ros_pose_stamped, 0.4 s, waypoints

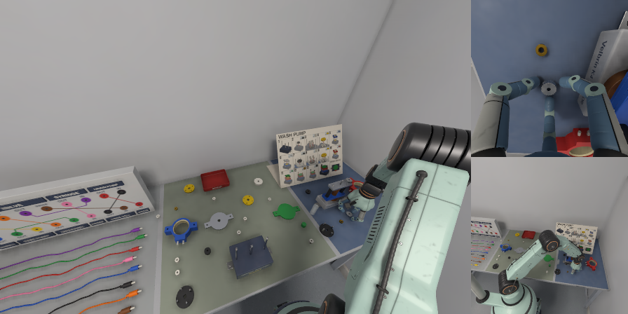R 261 -459 18, 0 0 -100, 90 -43 0, 37, tips 0 -27 146, 23 14 147, -23 13 146. Base. Camera 52 183 700, 73 -24 -64, -32 -95 0
pose: {position: {x: 0.2611, y: -0.4594, z: 0.0179}, orientation: {x: -0.846, y: -0.533, z: -0.001, w: 0.001}}
gripper: {position: 0.0371}
thumb: {thumb_x: 0.0000, thumb_y: -0.0268, thumb_z: 0.1464}
index: {index_x: 0.0227, index_y: 0.0136, index_z: 0.1467}
middle: {middle_x: -0.0228, middle_y: 0.0133, middle_z: 0.1463}
base: {forward: 0.0000, left: 0.0000, turn_left: 0.000}

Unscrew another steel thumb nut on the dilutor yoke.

pose: {position: {x: 0.2593, y: -0.4601, z: 0.0561}, orientation: {x: -0.892, y: -0.451, z: -0.001, w: 0.000}}
gripper: {position: 0.0379}
index: {index_x: 0.0235, index_y: 0.0139, index_z: 0.1468}
middle: {middle_x: -0.0236, middle_y: 0.0136, middle_z: 0.1463}
base: {forward: 0.0000, left: 0.0002, turn_left: 0.000}
